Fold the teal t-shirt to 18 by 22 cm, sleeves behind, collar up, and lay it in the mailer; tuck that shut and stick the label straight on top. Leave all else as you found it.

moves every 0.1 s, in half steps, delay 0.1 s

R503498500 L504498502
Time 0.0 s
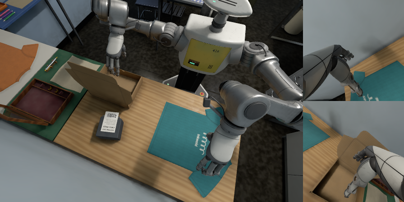C565 R463639365500600500466500406104t509490633i525612635m507613635r489613631e440635454 L549629258500600500534500594104t509510633i525388635m507387635r489387631e641611286

B496502500
B485509500
B471517500
B460523499
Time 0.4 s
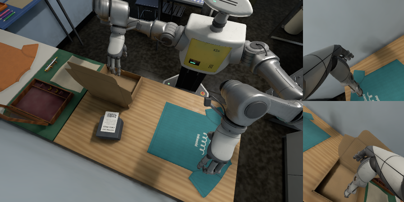C565 R468639369501600501466501406104t509490633i525612635m507613635r489613631e445634459 L553630261501600501534499594104t509510633i525388635m507387635r489387631e647611291

B454526499
R503498503 L501498502 B453527499
B459525500
B469519500
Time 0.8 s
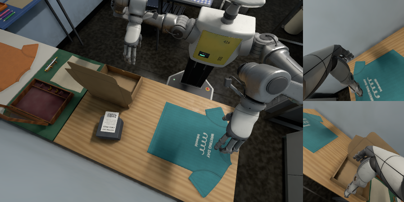C565 R485638384500600500466500406104t509490633i525612635m507613635r489613631e458634470 L570628276500600500534500594104t509510633i525388635m507387635r489387631e660611302

B482511500
hold
hold
hold
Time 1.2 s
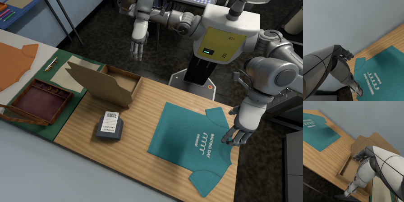C565 R490639387500600500466500406104t509490633i525612635m507613635r489613631e467634477 L575629280500600500534500594104t509510633i525388635m507387635r489387631e667612308

hold
hold
hold
hold
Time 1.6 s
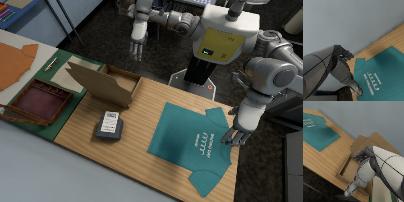C565 R490639388500600500466500406104t509490633i525612635m507613635r489613631e466635477 L575628280500600500534500594104t509510633i525388635m506387635r489387631e668611308

hold
R501494502 L503494500
R504480502e500482500 L504480502e497484500
R504464502e500466500 L504464502e497468500
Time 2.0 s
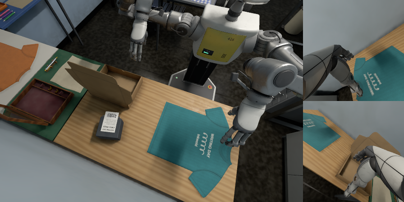C565 R490637388500600500466500406104t509490633i525612635m507613635r489613631e467633477 L575627280500600500534500594104t509510633i525388635m507387635r489387631e668610309

R504452502e500454500 L504452502e497458500
R503450503e500452500 L504450502e496456501
R501454502e500456500 L503454503e496460501
R503466500e500464500 L501466502e497468500
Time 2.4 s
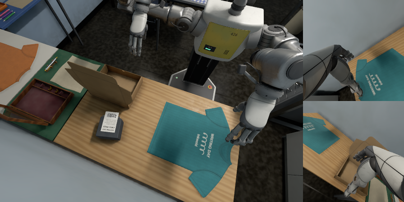C565 R490628388500600500466500406104t509490633i525612635m507613635r489613631e467626476 L575618280500600500534500594104t509510633i525388635m507387635r489387631e667602309

R503480500e498478501 L503482500e500478497
hold
hold
hold
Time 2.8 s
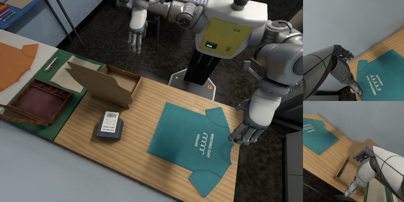C565 R490625388500600500466500406104t509490633i525612635m507613635r489613631e466621477 L575615280500600500534500594104t509510633i525388635m507387635r489387631e668597308

hold
L503496503
R506498501499500498500
R511498494496502495500
R519498485493504488500
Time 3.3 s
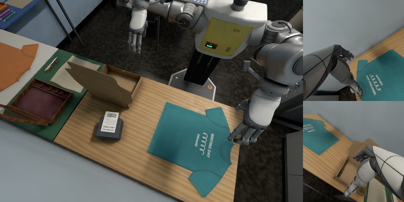C565 R490625387501600499466500406104t509490633i525612635m507613635r489613631e466621476 L575615280500600500534500594104t509510633i525388635m506387635r489387631e668597308

R527498476489506480500
R536498466486508473500e494510487
R546496458484510464500e492514478
R555490451481512454500e493514482
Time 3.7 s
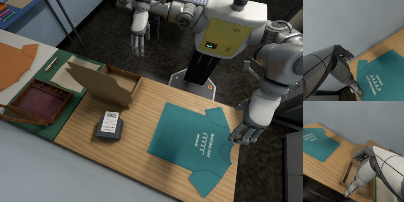C565 R497625381518598491461498408104t509490633i525612635m507613635r489613631e465622474 L575615280500600500534500594104t509510633i525388635m507387635r489387631e668597309

R564484446481514444500e492516478
R572478442481516435500e492518473
R578468440484518426500e491518469
R580460440488520415500e491522463
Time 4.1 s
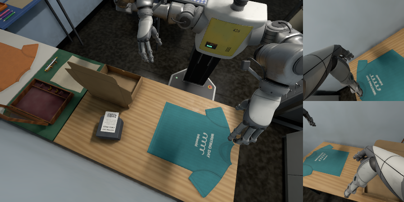C565 R510622369549584477453504412104t509490633i525612635m507613635r489613631e464624470 L575615280500600500534500594104t509510633i525388635m506387635r489387631e668597309

R579450442493520405500e490524462
R575440443500520398500
R567434443508518391500
R559430445514516386500
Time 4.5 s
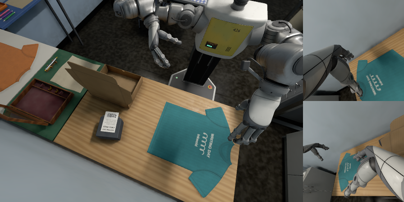C565 R528609356587535464452534419104t509490633i525612635m507613635r489613631e462626462 L575615280500600500534500594104t509510633i525388635m507387635r489387631e668597308

R546430445523514382500e493516447 Le497504500
R532436444530512378500e494506448
R518444439538510377500e495504445 Le497504500
R507454438542506377500e496502441
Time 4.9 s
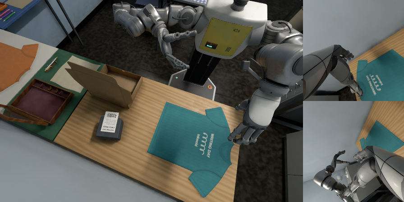C565 R538591341577458452501576435104t509490633i525612635m507613635r489613631e461628448 L575615280500600500534500594104t509510633i525388635m507387635r489387631e668597308

R501470438547504380500
R494486435550502383500
R491500435548500387500
R490514436548500390500e502492445
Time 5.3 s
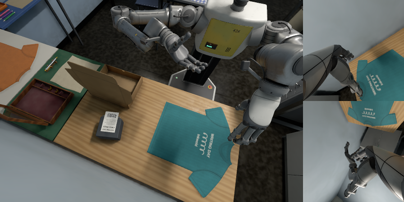C565 R535584328530432433559569457104t509490633i525612635m507613635r489613631e460626440 L575615280500600500534500594104t509510633i525388635m506387635r489387631e668598309

R488526440545502397500e504478451 Le497500500
R489534448542504402500e505476455
R490540452540504409500e508478455
R489542458535506416500e507474461
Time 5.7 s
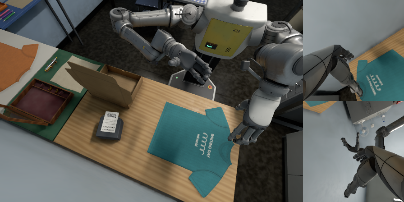C565 R530592312478459411595510471104t509490633i525612635m507613635r489613631e462621427 L575615280500600500534500594104t509510633i525388635m507387635r489387631e668597309

R490542465529508425500e510476461
R490542472526510433500e508480465
R490538478520510442500e509480470
R492534483515510452500e507480477
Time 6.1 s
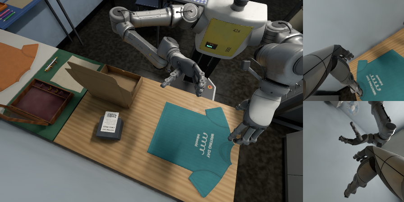C565 R526601305461492408589470465104t509490633i525612635m507613635r489613631e463618422 L575615280500600500534500594104t509510633i525388635m507387635r489387631e668597309

R493528488511510460500e507482479
R494520492509508467500e508490481
R496514495507506477500e506494485
R499508498504504486500e506496488
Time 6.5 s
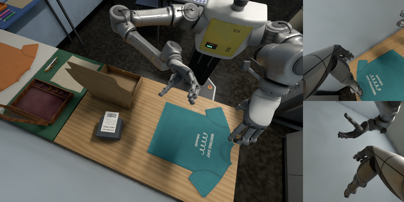C565 R524609302456514411573448455104t509490633i525612635m507613635r489613631e464614418 L575615280500600500534500594104t509510633i525388635m507387635r489387631e668597309

R500504500e504498492
Re502498496
hold
hold
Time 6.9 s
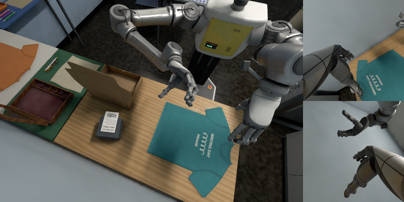C565 R523611301455519413568444453104t509490633i525612635m507613635r489613631e464613417 L575615280500600500534500594104t509510633i525388635m506387635r489387631e668597309

hold
hold
hold
R505496503
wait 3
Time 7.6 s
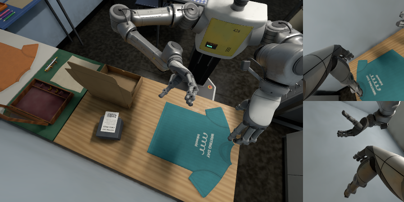C565 R523610301455519413568444453104t509490633i525612635m507613635r489613631e464612417 L575615280500600500534500594104t509510633i525388635m506387635r489387631e668597309

R502498499500502497500 L504498499
R500498497502504496500t500501500r500499500 L506498495t500499500r500501500
R499500496503504495500i500499500m500499500 L508500491i500501500m500501500
R498500494505504493500m500498500r500499500 L510500487i500502500m500502500r500501500
R495502491507504492500i500499500r500499500 L510502484i500501500r500501500
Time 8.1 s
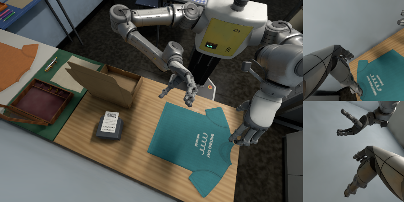C565 R523611301454521414566443451104t509491633i525612635m507613635r489612631e465612416 L576615279500600500534500594104t509509633i525388635m507388635r489388631e668597308

R496502488507506492500t500501500i500499500m500498500r500498500 L513502482t500499500i500501500m500502500r500502500
R494504487508508488500 L515504477
R495506484510508487500t500503500i500498500 L517506476t500497500i500502500m500502500
R492510483512510486500m500498500r500498500 L519510472r500502500
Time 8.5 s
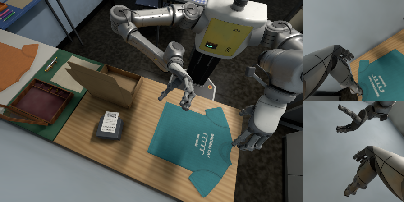C565 R521612298452529417559441445102t509492633i525610635m506610635r489611631e465612414 L578616274500600500534500594102t509508633i525390635m506390635r489389631e670598308

R491512482513512484500t500503500i500498500 L519512469500502500500t500497500i500502500m500502500
R491514482513512482500t500503501i500498501m500499500r500497500 L519516469t500496501i500503501m500501500r500503500
R489518480513512482500i500498500m500498500 L519520469t500497500i500503500m500502500
R489520480513512482500t500502500i500499500m500499500r500497500e511490476 L519522469498500501500t500498500i500501500m500501500r500503500
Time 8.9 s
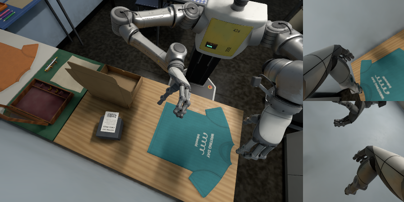C565 R518616293450545426545440434096t510496634i525607636m506608635r489608631e467611408 L582619267500600501535499594094t510503634i525393636m506392635r489392631e673602308

R492522481513512482500t500510501i500495501m500497500r500496500e513494472 L517522471t500491501i500504501m500503500r500504500
R491524482516512482500t500499500i500499500m500499500r500499500 L519526472t500499500i500501500m500502500r500501500
R489528483515512480500t500500499i500496500m500495500r500497500 L517528473t500499500i500503500m500504500r500503500
R492530483513512482500t500499499i500498499 L516532475500502500500t500494500i500502500
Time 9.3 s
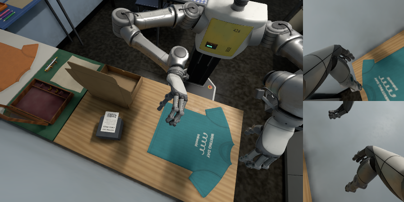C565 R516622290451558435533443425087t510501635i525604636m506606635r489604631e469609404 L585624261500600500535500594086t511498634i525397636m506395635r489395631e675605307

R489532483513514482500t500508500i500497500m500497500r500496500 L514534476t501480500i500509501m500506500r500504500
R492534483515512480500t500501500i500501500m500499500r500499500 L514534479t500500499i500501500m500502500
R492534486515512480500t500502500i500497500m500496500r500497500 L514536479t499499500i500502500m500503500r500503500
R493536488515512483500t500509500i500494500m500497500 L514538479t499509499i500499499m500502500
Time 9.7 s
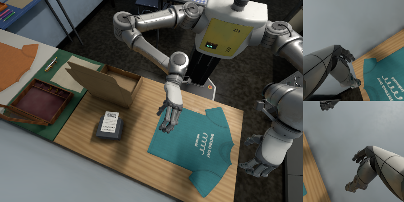C565 R513630286455571446517448416082t511503634i525601636m506602635r489601631e471611400 L588632255500600500536499593070t512488634i525403636m506400635r489399631e678610307

R492538486515512483500t501521500i500488501m500494500r500496500e511502478 L512540480t500502500i500498499
R492540486513512482500t500500499i501500500m500498500 L512542483i500501500m500503500r500502500
R493540488513512482500t499495499i500500499m500497500r500497500 L510544484498502501500t500495500m500501500r500504500
R491544489515514480500i500502499m500498500 L512544486t501481500i500510501m500505500e510522500
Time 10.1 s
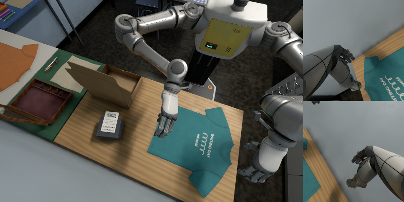C565 R511639283461582459502456410063t513515634i525593636m506597635r489598631e473611396 L590641250500600500536500593077t511495634i525401635m506402635r489401631e680615306

R494546489515514480500t500499500i500501500 L510544487t500498500i500501500m500503500
R495546491513512482500t500502500i500499500r500498500 L508546488i500501499m500503500r500502500
R494548492513512482500i500497500m500498500 L508550488t499506500i500502499m500503500r500503500
R494548492513512482500t500502500i500499500m500499500r500497500 L507548489
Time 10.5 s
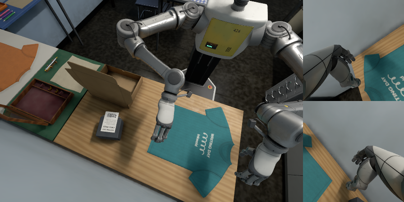C565 R510650281471591472487467406071t512508634i525595635m506595635r489595631e475615392 L592651247500600500537500593066t512488634i525405636m506406635r489405631e682620306

R494548492513512482500t501511500i500496500m500497500r500496500 L507548492500502500500i500501500m500501500
R495550494513512482500t500502500i500498500m500499500r500499500 L505550493t500501500i500501500r500503500
R495550494515512480500t500501500i500495500m500496500r500497500e514514479 L506552495t500492500i500505500m500502500r500504500
R496552495515512480500t500505500m500498500r500497500 L505552496t500500499i500502500m500501500r500501500
